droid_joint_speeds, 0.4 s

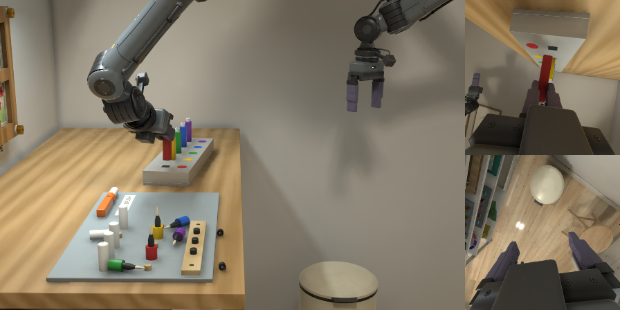R joints -58 12 -4 122 -8 -64 29, 80 -250 139, 0 0 -100, -17 -99 0, 94. L joints -9 43 -19 64 -57 32 166, 296 304 119, 31 -83 -47, 93 36 -1, 16. Torso joints 696. Base. Camera -761 1309 437, 63 -74 -25, -76 -65 0

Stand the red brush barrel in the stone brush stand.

[0.00, 0.00, 0.00, 0.01, 0.00, -0.01, 0.00, 0.00, -0.22, -0.35, 0.58, -0.11, -0.09, -0.09, -0.14, 0.88, -0.002, 0.000, 0.000, 0.000]
